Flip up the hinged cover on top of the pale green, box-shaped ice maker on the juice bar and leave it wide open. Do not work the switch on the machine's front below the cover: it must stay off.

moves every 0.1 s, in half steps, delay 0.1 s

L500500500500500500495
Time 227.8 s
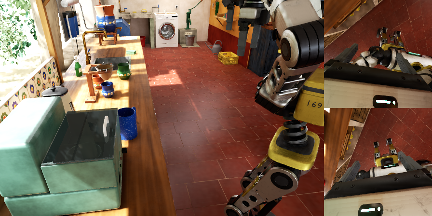C529 R571538482500600500561500579110e631512511 L566547426500600500561500579110e573527363

L485502497500492502500
L461508492499478504493
L433512487499462506500
L414516485500452508492
L406518483502448510500
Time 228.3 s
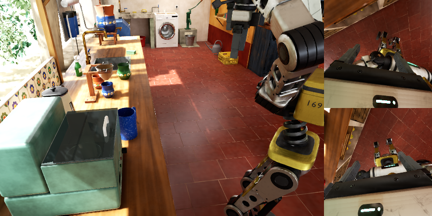C529 R571538482500600500561500579110e631512511 L553550424496600499538502592089e570529362

L406518483503446512493
L406518483503444514500e496502499
L403520481505444513492e496500501
L403520481507446513500
L404522483507446513493
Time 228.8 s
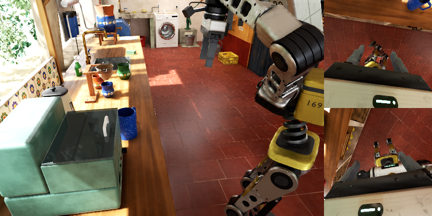C529 R571538482500600500561500579110e631512511 L529554419487599499492500600074e568530362

L404524483507446513500
L404522483509446512492
L406524483509446512500
L406526483511446514493
L406528483511446514500
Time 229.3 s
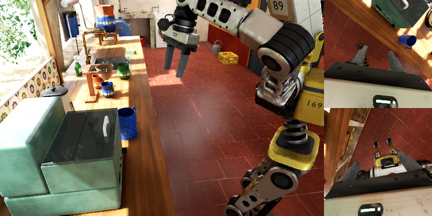C529 R571538482500600500561500579110e631512511 L500562414476597497440488579052e561530366

L406530483513446513492
L406532485515448513500
L408534484515448513500
L410538484516448515500
L411542486518448514500
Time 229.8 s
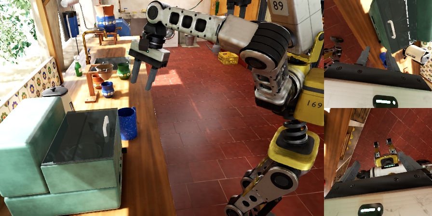C529 R571538482500600500561500579110e631512511 L475571409467594496412471537044e552530371

L415548487518448514500
L419556488520448514500
L436554490517456512500
L455546494513468511500
L477528499510480508500
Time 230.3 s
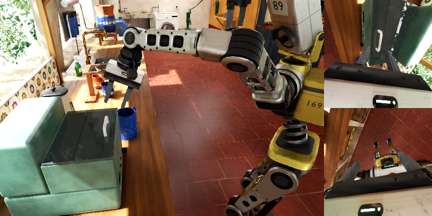C529 R571538482500600500561500579110e631512511 L457584405460592494409460495044e544533376

L492512500
hold
hold
L498502500500500500495
L489520498
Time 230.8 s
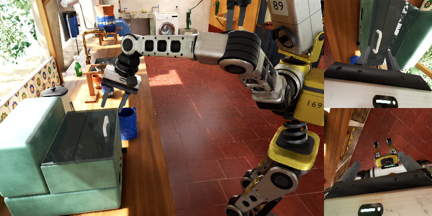C529 R571538482500600500561500579110e631512511 L455587405458591495410458488044e543535376

L481542498500500500495
L476554495
L474554496
L479544499
L485534499
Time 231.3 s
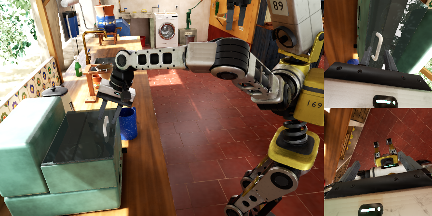C529 R571538482500600500561500579110e631512511 L449599404459591495410458488034e538539378

L492518500
hold
hold
L500500500500500500495
hold
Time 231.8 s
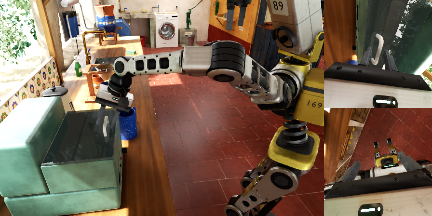C529 R571538482500600500561500579110e631512511 L448602404458591495410458488033e536541378

L500500500500500500495
hold
L500500500500500500495
L500500500
L500500500500500500495
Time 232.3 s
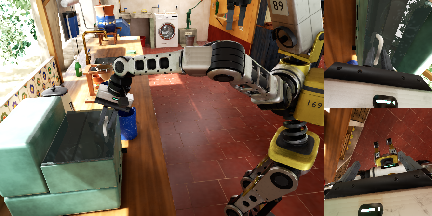C529 R571538482500600500561500579110e631512511 L448602404458591495410458488019e536541378

hold
L500500500500500500495
hold
L502500500500500500497
hold
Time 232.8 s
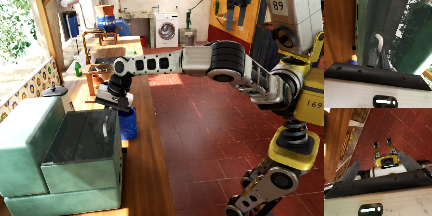C529 R571538482500600500561500579110e631512511 L448602404458591495410458488010e536541378

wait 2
L498484498499500504500
L492466500498500511500
L481442498498500517500
L470430496499498521500
L460428495497498523504
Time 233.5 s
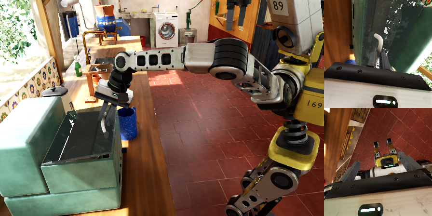C529 R571538482500600500561500579110e631512511 L446596404453588494413452490010e538539378

L454432494498498525500
L455448494499498521500
L464462496500498516512
L477480497
hold
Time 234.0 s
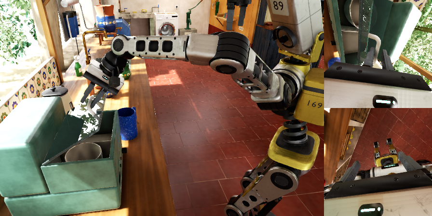C529 R571538482500600500561500579110e631512511 L436580403438578492423437491022e538536381

hold
L498500498
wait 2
L521486503498500509500
L546472506498500517500
L565468506498498525500e569466460
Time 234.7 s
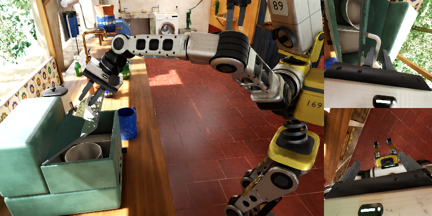C529 R571538482500600500561500579110e631512511 L439577403433574492427433491021e544532378

L571478506495498532500e570482449
L567512507493500534500e553512437
L557542507495500534500e527536438
L536562504495500534500e500544455
L511566504495500534500
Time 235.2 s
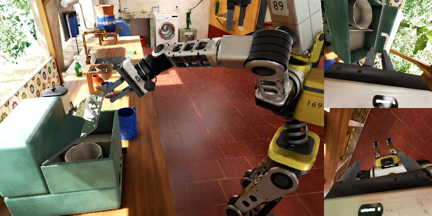C529 R571538482500600500561500579110e631512511 L455577405415552489448415494021e555534365

L482554502498500529500
L458536497499500521500
L442510491499500513500
L435482492499500506500
L435456492497500507500e480496521
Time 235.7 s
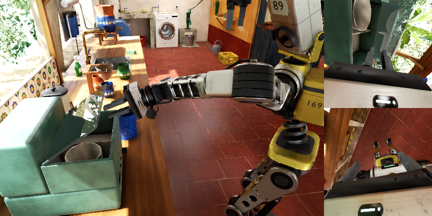C529 R571538482500600500561500579110e631512511 L449589404406531488469405496021e546548361

L435438492498500509500
L430436491498500509500
L424442489498500511500
L417454488498500511500
L418464490500500510500
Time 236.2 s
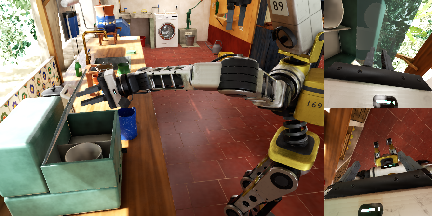C529 R571538482500600500561500579110e631512510 L427574402403523487477403497021e538546371

L435476492500500508500
L454486494499500506500
L472490496
L483494498
hold
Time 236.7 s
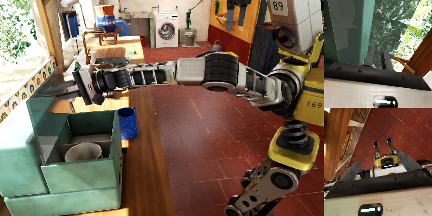C529 R571538482500600500561500579110e631512510 L414569400402518487482402498021e532547378

hold
hold
L526494504500500502514
L555490508500500502540
L582486508500500500540e546488449
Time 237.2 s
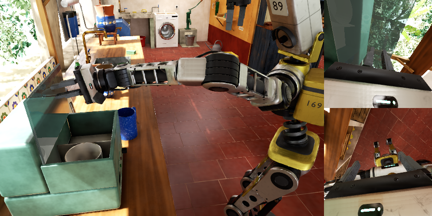C529 R571538482500600500561500579110e631512510 L417568401402517487483401497036e533547376

L595484511500500498540e553486447
L593486512500500498540e551490453
L582490510500500500519e545490465
L563492508e536490477
L542494505e524492486
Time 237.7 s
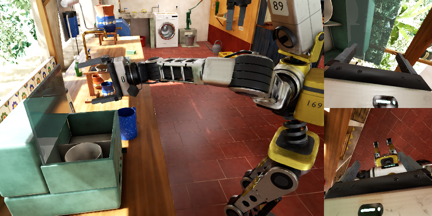C529 R571538482500600500561500579110e631512511 L441564404402517488483401497110e546544363

L521498501
L506500501
hold
hold
hold
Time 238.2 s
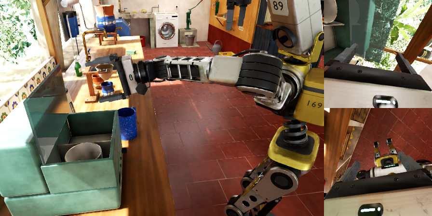C529 R571538482500600500561500579110e631512511 L445563404402517488483401497110e550543361

hold
hold
hold
hold
hold
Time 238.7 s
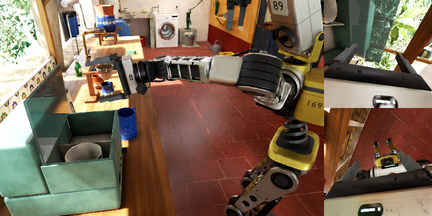C529 R571538482500600500561500579110e631512511 L445563404402517488483401497110e550543361

done
